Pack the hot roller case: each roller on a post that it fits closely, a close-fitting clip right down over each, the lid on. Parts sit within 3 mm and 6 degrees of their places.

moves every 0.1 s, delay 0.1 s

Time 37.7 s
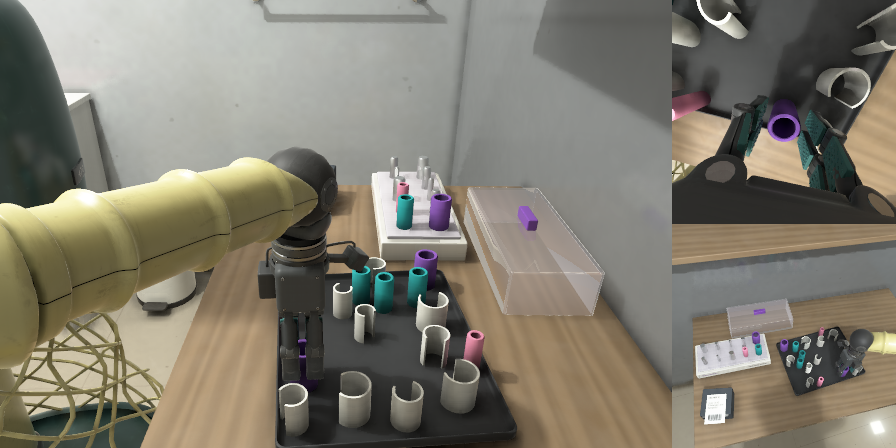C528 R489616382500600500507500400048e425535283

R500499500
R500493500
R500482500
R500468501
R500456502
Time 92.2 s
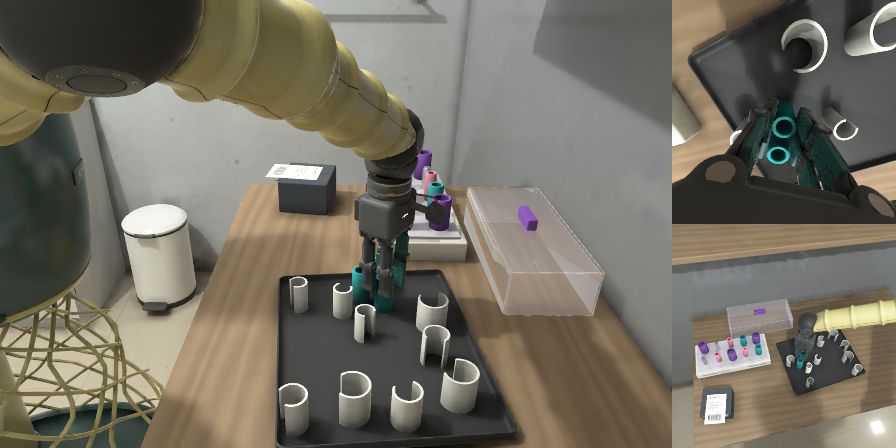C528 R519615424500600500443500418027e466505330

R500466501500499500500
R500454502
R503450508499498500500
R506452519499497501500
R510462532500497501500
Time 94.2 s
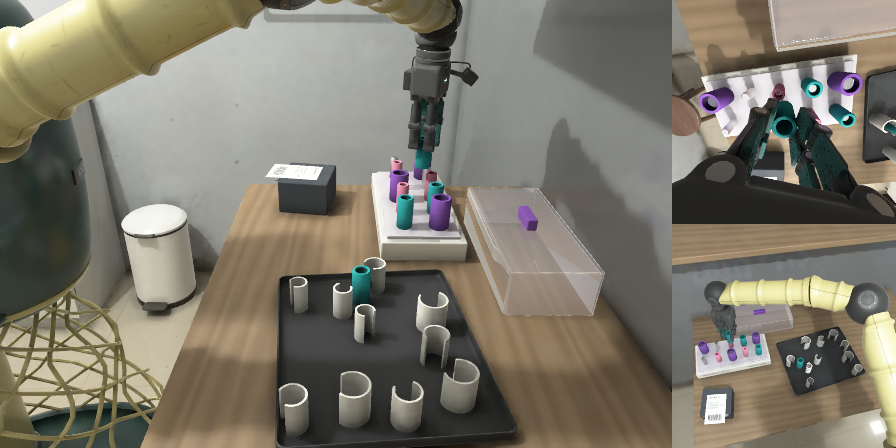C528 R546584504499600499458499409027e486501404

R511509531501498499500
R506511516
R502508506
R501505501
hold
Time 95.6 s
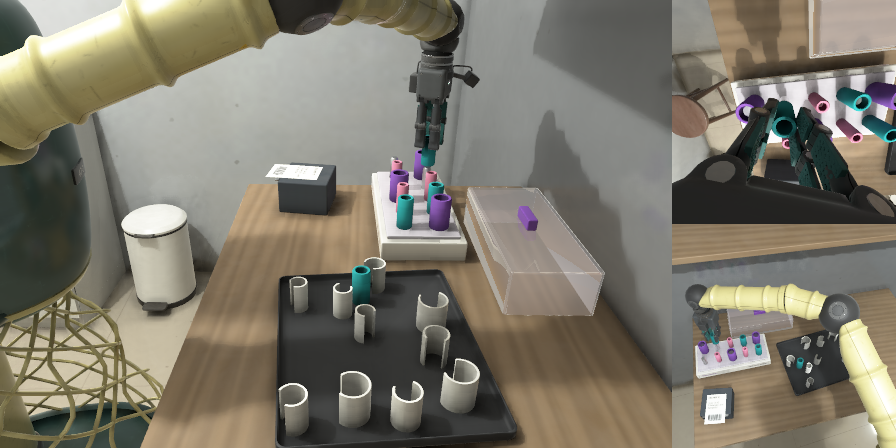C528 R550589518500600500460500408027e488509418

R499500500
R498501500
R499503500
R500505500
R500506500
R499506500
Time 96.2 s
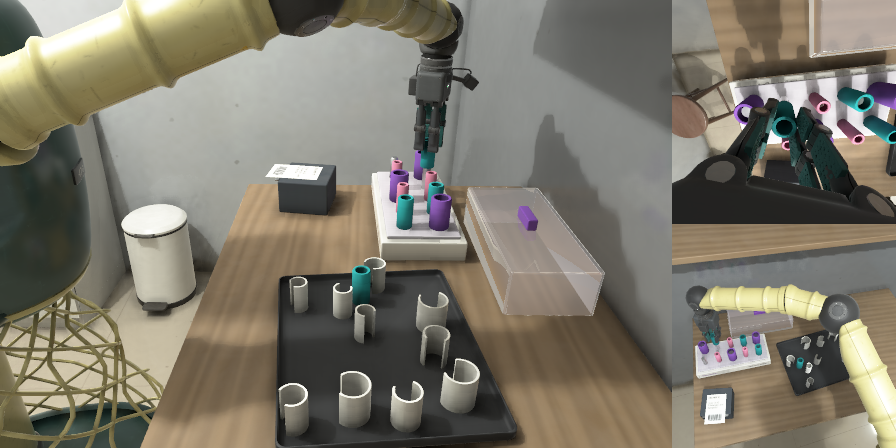C528 R550590518500600500460500408027e488510418

R499504500
R500502500
hold
hold
R499500501
hold
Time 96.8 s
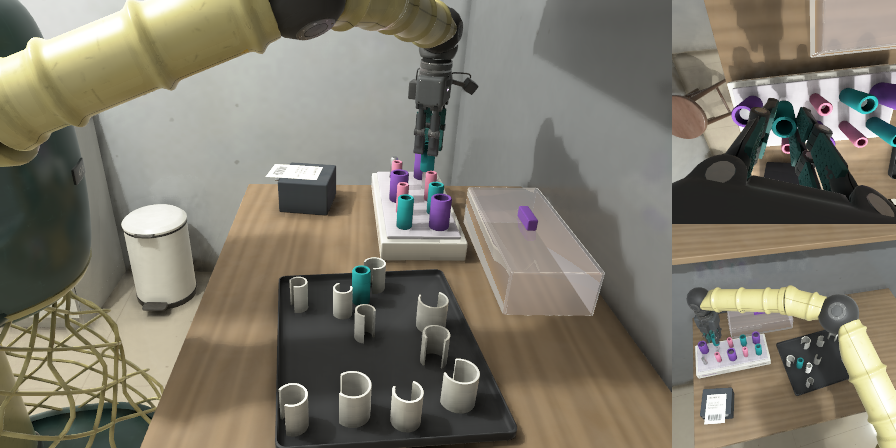C528 R550592518500600500460500408027e489510418

hold
R500505500e499499502
R500512500
R500518500
R500521500
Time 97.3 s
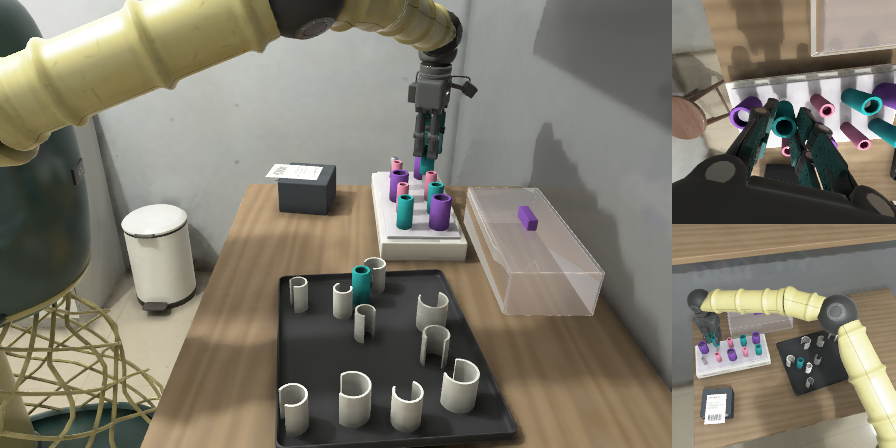C528 R550595518500600500460500408027e489511419

R500518500
R499513500
R499506500
R500502500500500500514
R500500500500500500510
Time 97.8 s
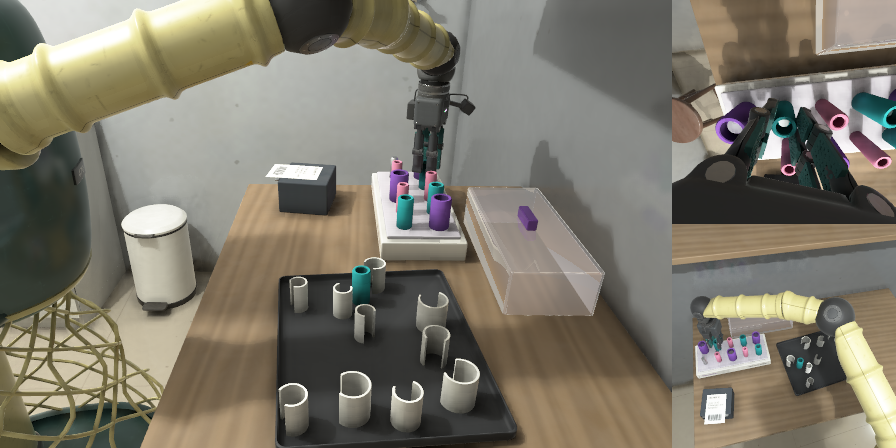C528 R550603518500600500460500408027e490515419

hold
hold
hold
R499497500
R499492500
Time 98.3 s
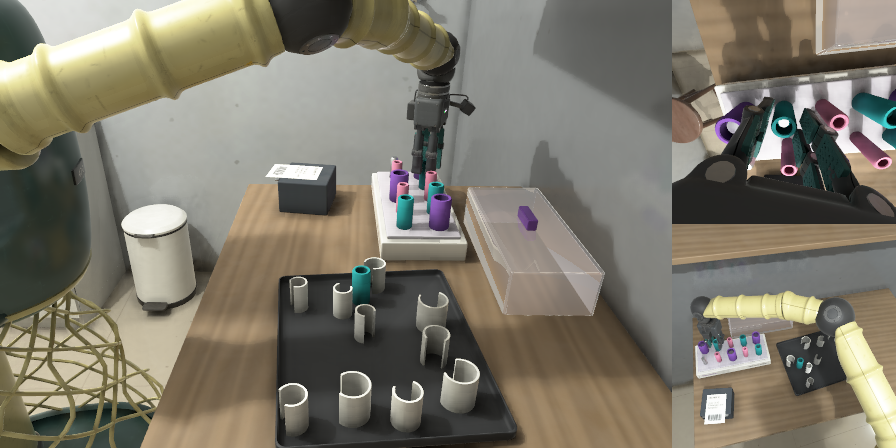C528 R550603518500600500460500408037e490515419

R500487500
R500484500
R496482491
R490481478500500500506
R485485465
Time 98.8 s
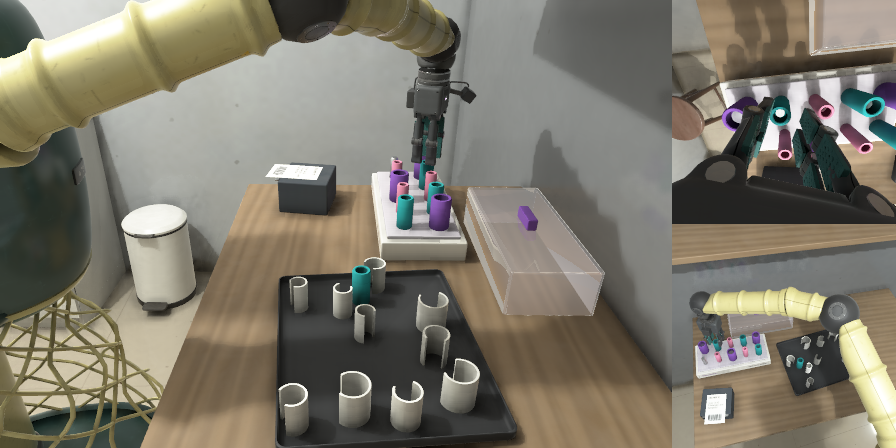C528 R549596516500600500460500408037e489511417

R481492458e495479456
R480498454e493481453
R479500453499499501500e492485452
R479500452e492488452
R480500453500499501500e490489453
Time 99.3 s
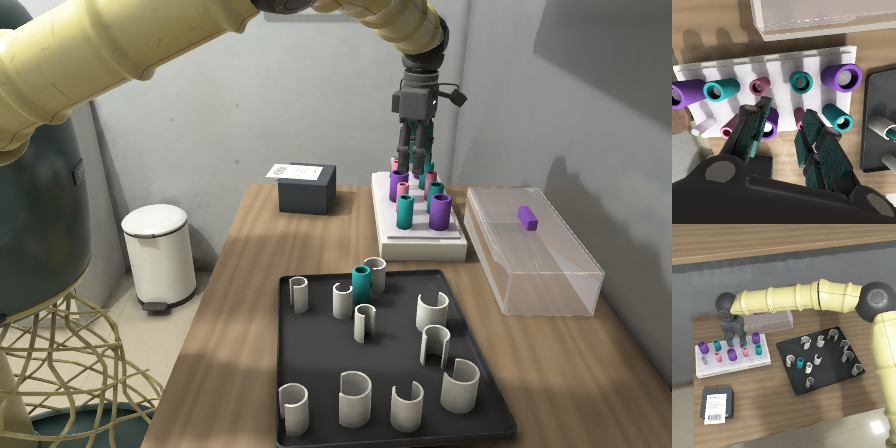C528 R540593495501600500461500408043e486501393

R479500453
R479500453
R480499453
R479500452499499501500
R479500452
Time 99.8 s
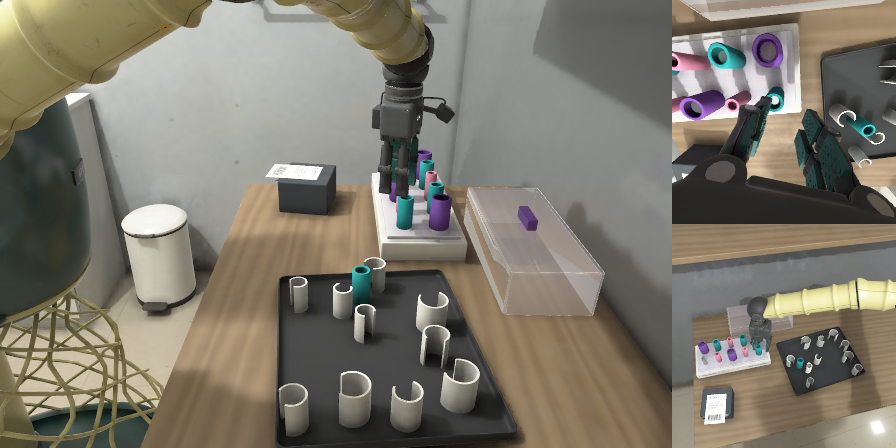C528 R529593470500600501462501408043e479496367

R479500453
R480500453
R480500453499499500500
R480505454e478502458
R481513457e480506462
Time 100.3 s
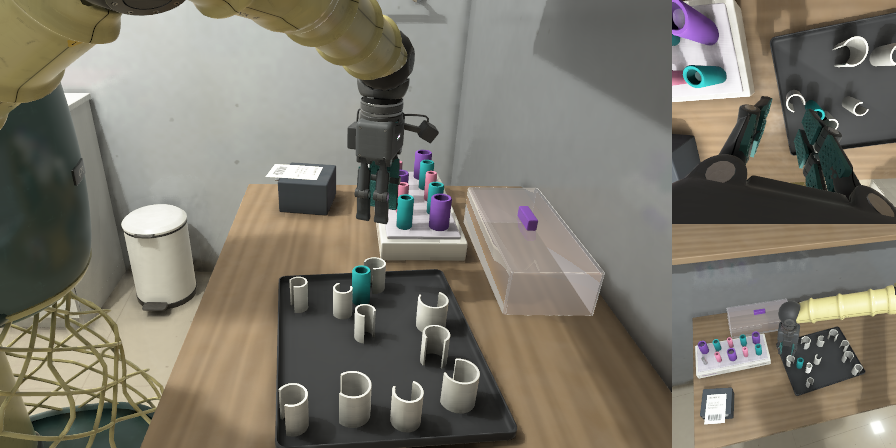C528 R517593444501600500463501407043e468495342

R485522467e487510471
R491528480
R496525491499499501500
R498517497
R499509499500500500500
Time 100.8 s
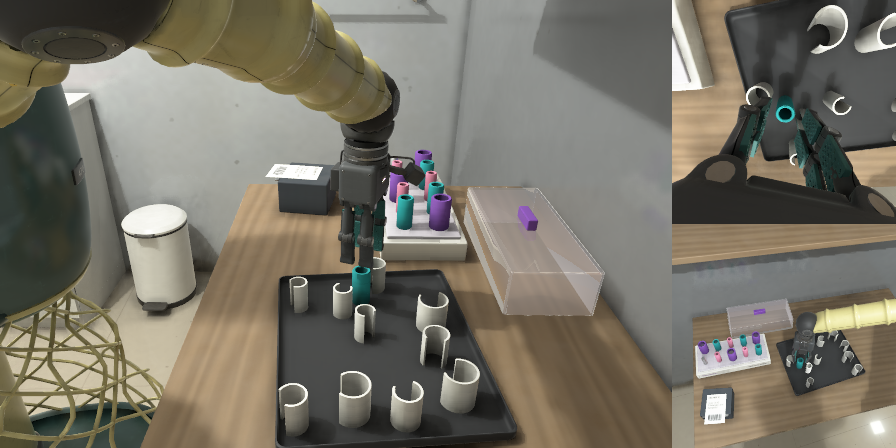C528 R511605429500600500464500407043e463500329

hold
R500501500
R500500501
hold
hold
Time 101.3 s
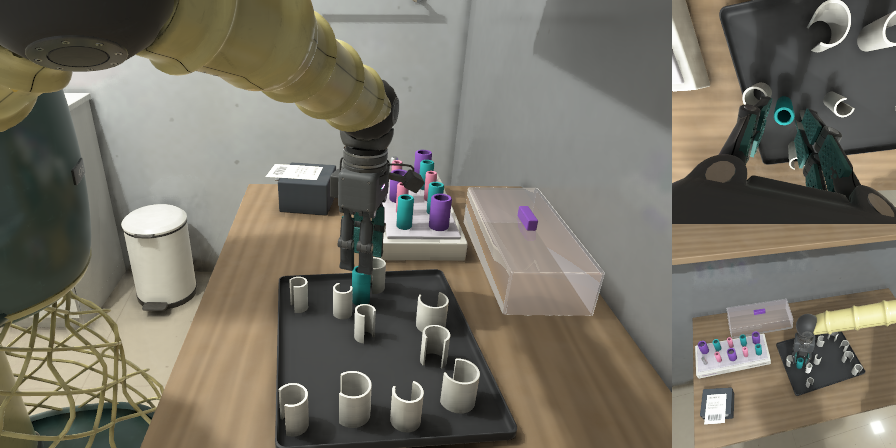C528 R511606429500600500464500407043e463501329

R499507500
R499513500
R500514501
R500510501
R500505500
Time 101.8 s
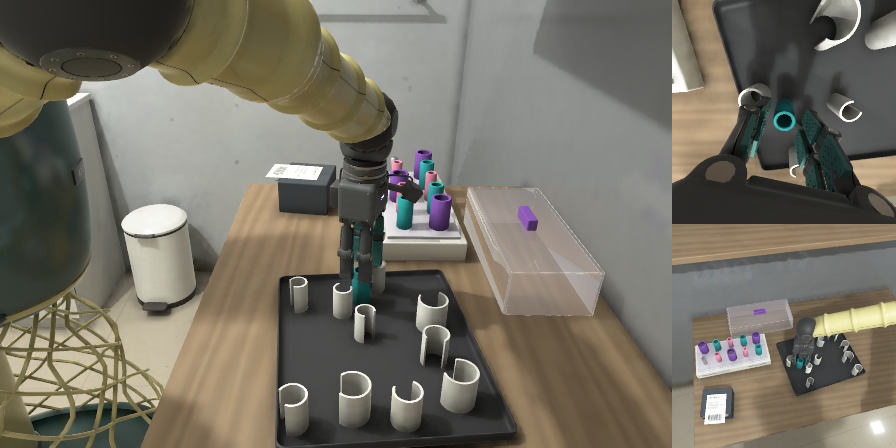C528 R511611429500600500464500407043e465503330

R500501500
hold
hold
R499500501500500500474
hold
hold
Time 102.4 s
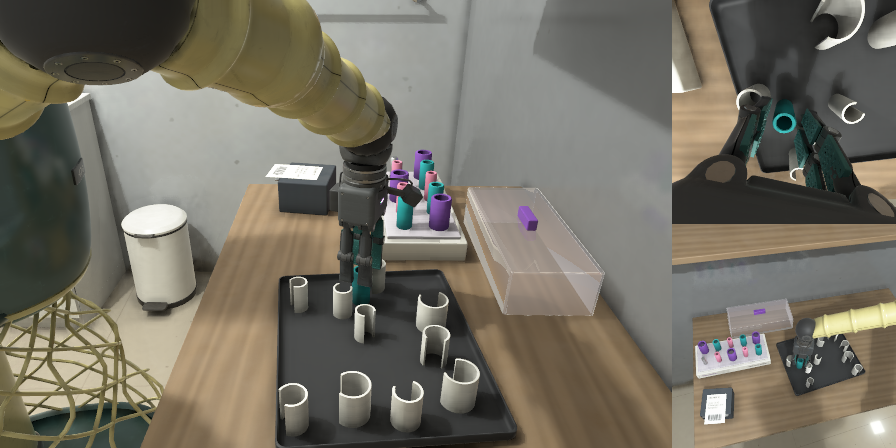C528 R510612429500600500464500407036e465503330

hold
hold
hold
R500493500
R500482500
R500468501
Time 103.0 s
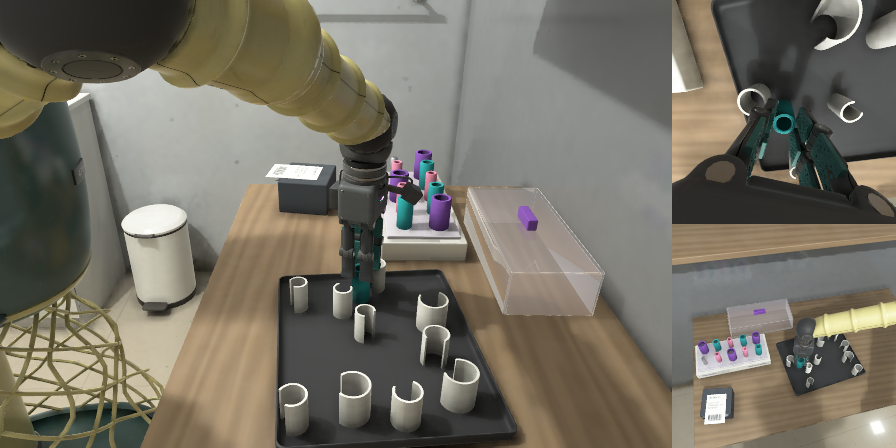C528 R511610429500600500464500407027e465503330

R500456502
R501450508
R503451517
R507461529
R510474541
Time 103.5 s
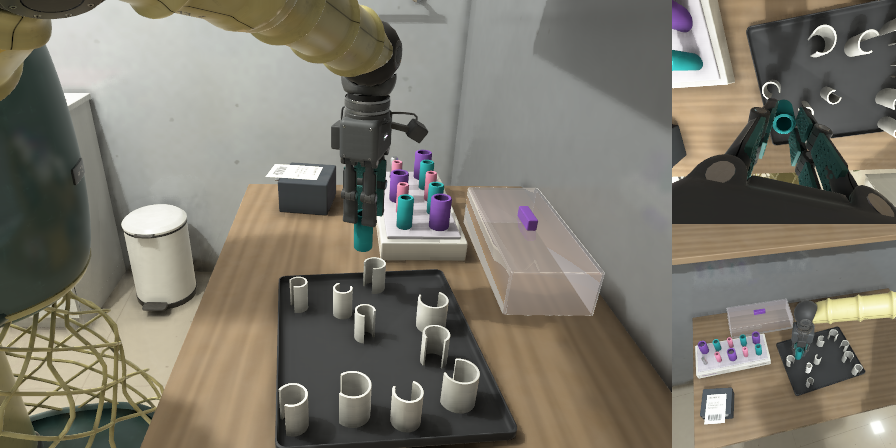C528 R512586434500600500464500407027e460494330

R511486549
R511495552
R511499553
R511501553
R512500553
